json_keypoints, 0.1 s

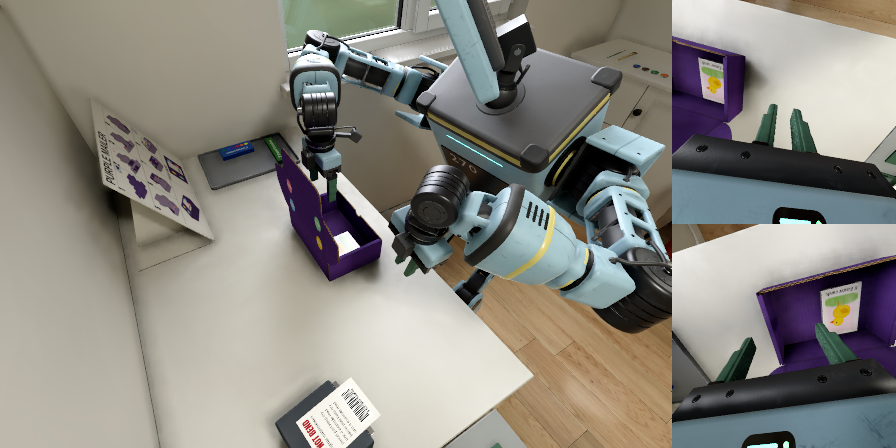R 508 -185 944, 1 -1 -100, 12 99 0, 84. L 527 131 967, -1 -17 -98, 11 98 -17, 20. Base. Camera 872 386 1512, -40 -56 -72, -81 59 -1
{"right": {"points": [506.9, -184.6, 1063.9, 501.6, -236.6, 944.2, 513.6, -133.8, 943.7]}, "left": {"points": [528.1, 152.0, 1085.2, 528.9, 150.8, 963.6, 524.4, 111.8, 970.5]}, "base": [0.0, 0.0, 0.000]}

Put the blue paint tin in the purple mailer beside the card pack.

{"right": {"points": [491.2, -238.1, 1066.2, 485.3, -290.6, 946.7, 497.3, -187.8, 945.8]}, "base": [0.0, 0.1, 0.000]}
